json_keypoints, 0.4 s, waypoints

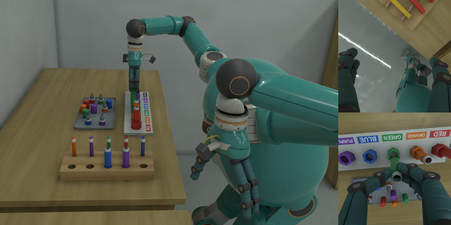R 392 -334 128, 1 5 -100, 4 100 5, 10, tips 0 -13 145, 12 11 146, -12 16 146. L 239 498 215, 0 0 -100, 57 -82 0, 126, tips 0 75 145, 12 -74 147, -12 -74 147. Base. Camera 434 1098 653, -12 -91 -40, -99 11 5
{"right": {"points": [390.9, -339.7, 247.4, 391.7, -348.7, 126.9, 392.7, -318.9, 128.3], "thumb": [0.0, -13.4, 145.0], "index": [11.5, 11.1, 146.0], "middle": [-11.5, 15.9, 146.1]}, "left": {"points": [239.4, 497.7, 334.7, 280.8, 437.6, 214.7, 197.9, 557.9, 214.7], "thumb": [0.0, 75.1, 145.5], "index": [11.5, -74.1, 146.5], "middle": [-11.5, -74.1, 146.5]}, "base": [0.0, 0.0, 0.000]}

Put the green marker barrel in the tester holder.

{"right": {"points": [380.9, -338.7, 239.2, 381.0, -343.6, 118.9, 382.0, -323.6, 119.8], "thumb": [0.0, -2.1, 140.2], "index": [11.5, 3.7, 143.2], "middle": [-11.5, 4.3, 141.5]}, "left": {"points": [239.2, 497.7, 334.8, 280.7, 437.6, 214.7, 197.8, 557.9, 214.8]}, "base": [-0.1, 0.0, 0.000]}
